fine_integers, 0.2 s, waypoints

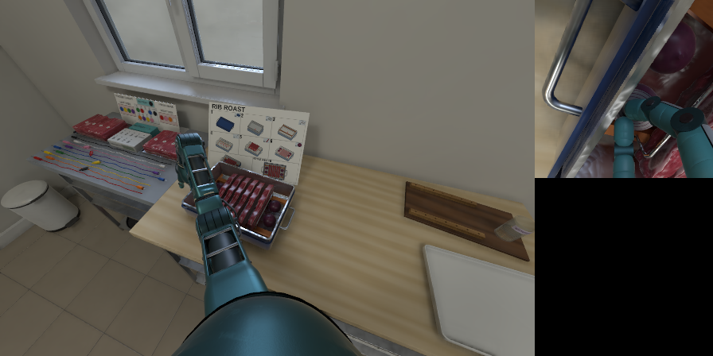R 577 245 48, -10 -22 -97, -40 -89 24, 76, tips 0 -116 131, 9 5 151, -11 6 153. Base. Head 0 47. Camera 109 0 640, 68 0 -73, 0 -100 0
57688,24458,4806,28415,-6073,-713,7574,0,-11603,13113,865,499,15130,-1082,625,15258,0,0,0,-6,8213

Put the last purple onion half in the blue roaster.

58192,24666,4296,28424,-6059,-707,8028,0,-11545,13101,1565,899,15530,-998,634,15272,3,-1,-1,-9,8218
